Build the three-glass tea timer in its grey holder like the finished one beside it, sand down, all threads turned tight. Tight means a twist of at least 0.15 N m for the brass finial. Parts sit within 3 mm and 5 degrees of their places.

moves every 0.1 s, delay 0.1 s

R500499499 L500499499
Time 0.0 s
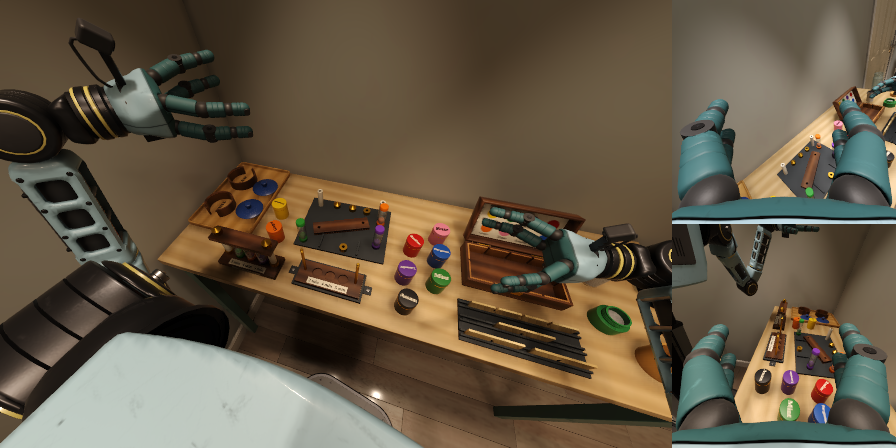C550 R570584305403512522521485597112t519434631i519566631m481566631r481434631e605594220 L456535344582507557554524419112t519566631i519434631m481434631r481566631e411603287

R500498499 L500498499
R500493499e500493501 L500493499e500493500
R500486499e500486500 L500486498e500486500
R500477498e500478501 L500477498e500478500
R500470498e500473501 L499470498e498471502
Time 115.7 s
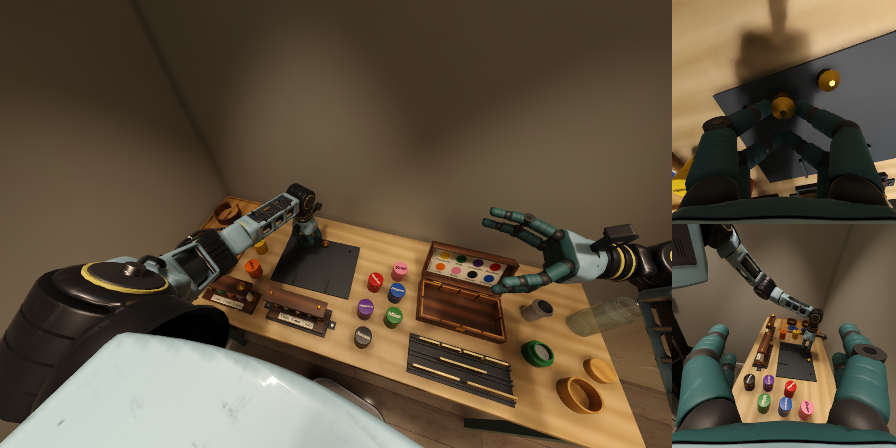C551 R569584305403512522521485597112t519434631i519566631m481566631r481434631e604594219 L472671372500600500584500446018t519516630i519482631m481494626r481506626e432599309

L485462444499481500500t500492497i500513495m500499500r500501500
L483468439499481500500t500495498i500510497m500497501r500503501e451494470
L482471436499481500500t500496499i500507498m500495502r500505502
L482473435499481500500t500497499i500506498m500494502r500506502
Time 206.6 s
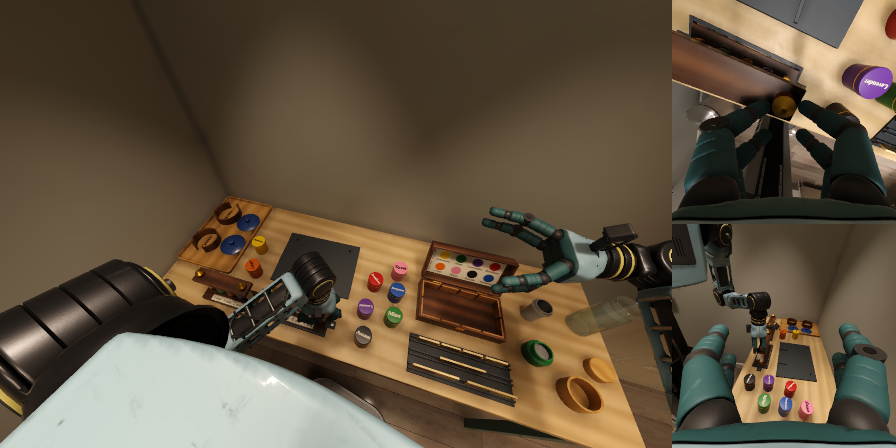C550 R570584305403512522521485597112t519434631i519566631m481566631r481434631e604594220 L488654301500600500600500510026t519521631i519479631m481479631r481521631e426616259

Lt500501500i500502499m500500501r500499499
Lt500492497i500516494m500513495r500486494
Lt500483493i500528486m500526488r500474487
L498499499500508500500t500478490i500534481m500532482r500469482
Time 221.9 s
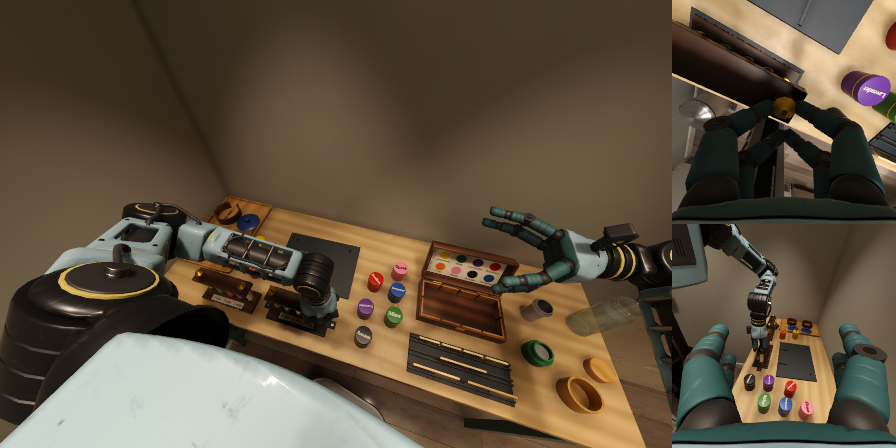C550 R570583305403512522521485597112t519434631i519566631m481566631r481434631e605594220 L488655301500600500599500517018t519517630i519483630m481496630r481505630e415583314

Li502541471
Lt500480492i502533481m500529479r500471479
Lt500493498i501512496m500511495r500489495
Lt500501500i500499500m500499500r500501500
Lt499503500i500497500m500497500r500503500
Lt499505500i500495500m500495500r500505500
Lt500516500i500485500m500478500r500522500
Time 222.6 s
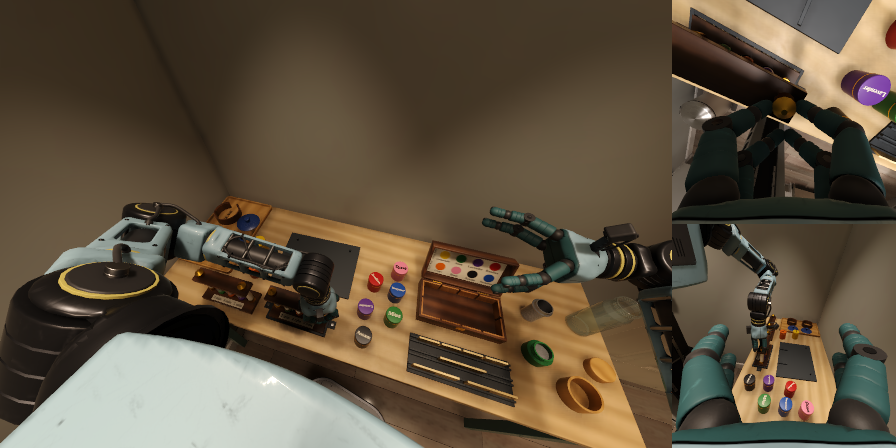C550 R570583305403512522521485597112t519434631i519566631m481566631r481434631e605594220 L488655301500600500599500516022t519519630i519481631m481493631r481507631e415583314

Li500484500m500478500
Lt500508501i500483500m500481500r500518500
Lt500500501m500490500r500509500
Lt500497501i500499500
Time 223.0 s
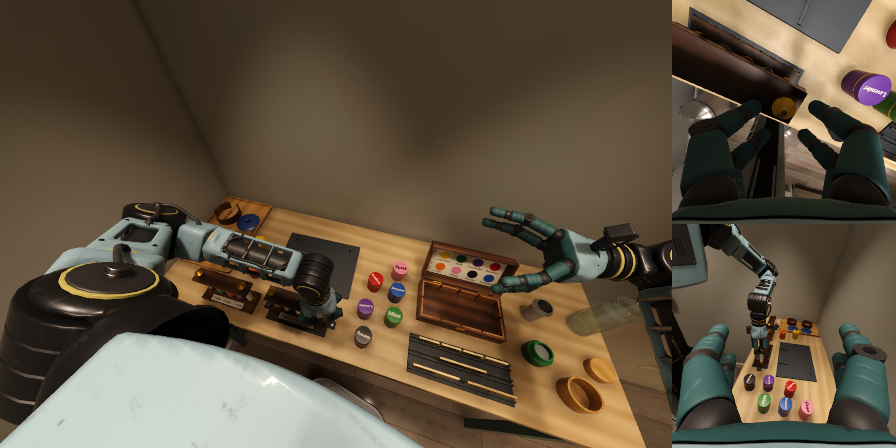C550 R570583305403512522521485597112t519434631i519566631m481566631r481434631e604594220 L488655301500600500599500516050t519533630i519467631m481474631r481526631e415583314

L499498499i500505500r500502500
L499491499i500507501
L500481499
L500471499
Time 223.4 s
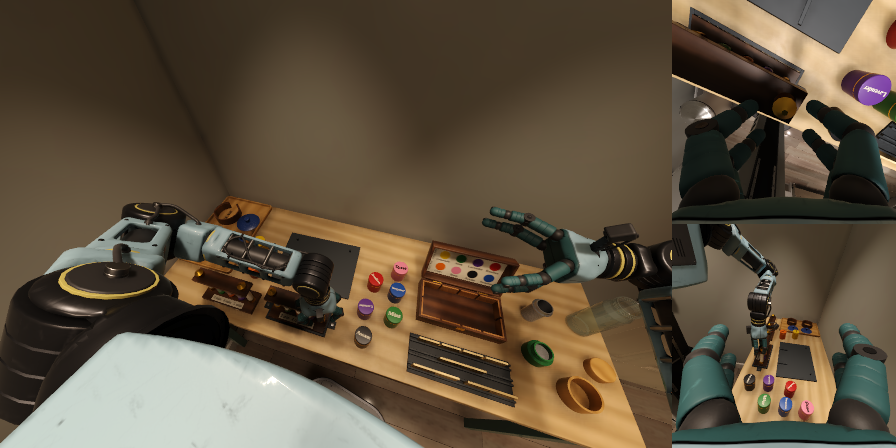C550 R570583305403512522521485597112t519434631i519566631m481566631r481434631e604594220 L488655301500600500599500516048t519531631i519467631m481470631r481530631e414582314

L500465499i500501500
L499465499
L499470499
L500479499
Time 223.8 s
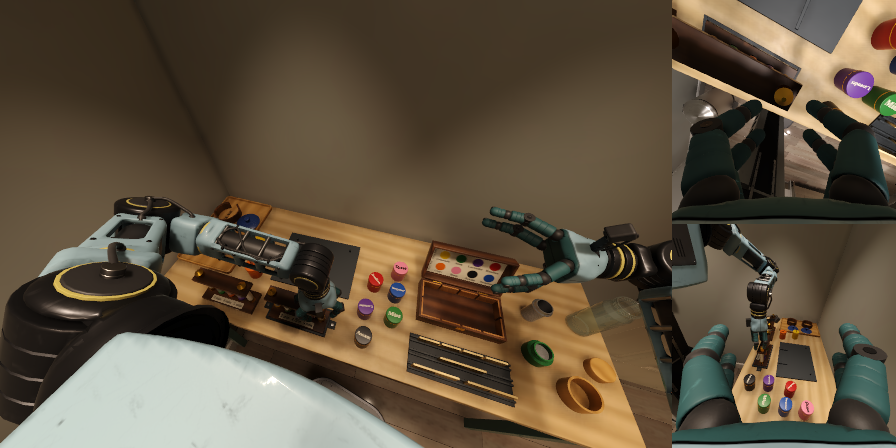C550 R570583305403512522521485597112t519434631i519566631m481566631r481434631e604594220 L488645301501600500599499516045t519531631i519469631m481470631r481530631e413579315

hold
hold
hold
hold
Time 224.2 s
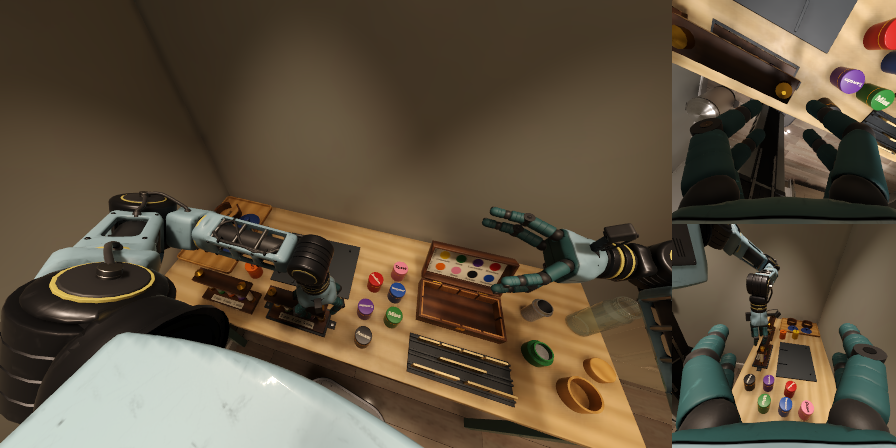C550 R570583305403512522521485597112t519434631i519566631m481566631r481434631e604594220 L488640301500600500599500516045t519531631i519469631m481470631r481530631e413578316

L499500499
hold
hold
hold
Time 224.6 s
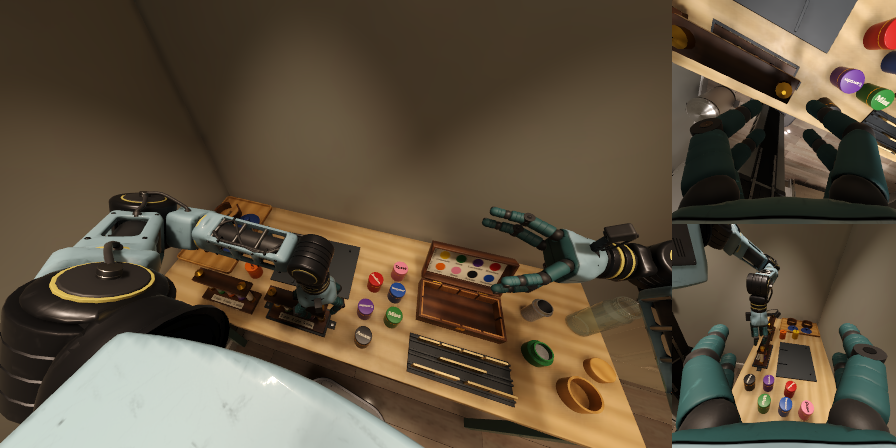C550 R570583305403512522521485597112t519434631i519566631m481566631r481434631e604594220 L488640301500600500599500516045t519531631i519469631m481470631r481530631e413578316

L499500499
hold
hold
hold
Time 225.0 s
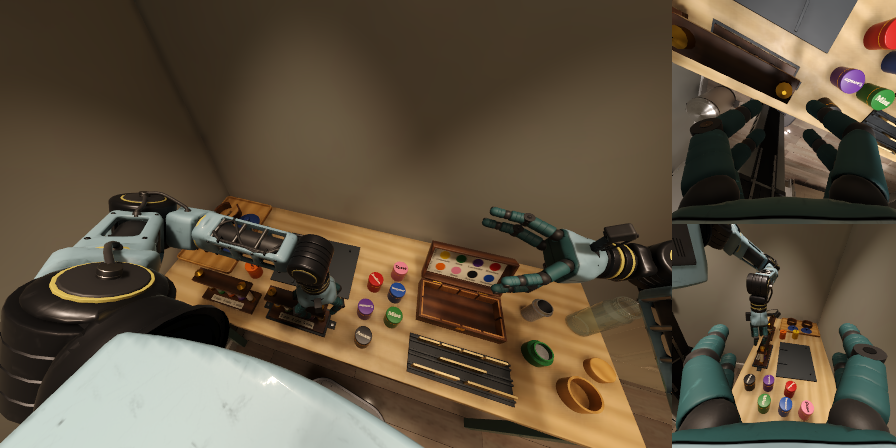C550 R570583305403512522521485597112t519434631i519566631m481566631r481434631e604594220 L488640301500600500599500516045t519531631i519469631m481470631r481530631e413578316

done
